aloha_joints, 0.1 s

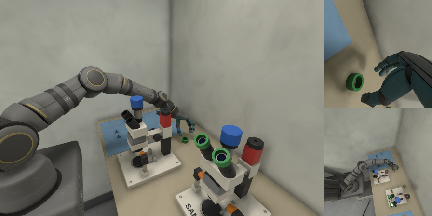R joints -40 69 -33 61 -18 33 36, 651 119 834, 0 -47 -88, 100 -1 0, 49, tips 13 8 105, 18 70 106, 3 71 105. Torso joints 549. Base. Camera 258 -405 1284, 40 81 -44, 89 -45 -1
[-0.695, 1.199, -0.582, 1.069, -0.308, 0.574, 0.637, 0.61, 0.013, 0.008, 0.105, 0.018, 0.070, 0.106, 0.003, 0.071, 0.105, 0.549, 0.000, 0.000, 0.000]

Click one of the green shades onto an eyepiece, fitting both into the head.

[-0.693, 1.225, -0.580, 1.055, -0.311, 0.572, 0.641, 0.62, 0.013, 0.008, 0.104, 0.018, 0.070, 0.106, 0.003, 0.070, 0.106, 0.549, 0.000, 0.000, 0.000]
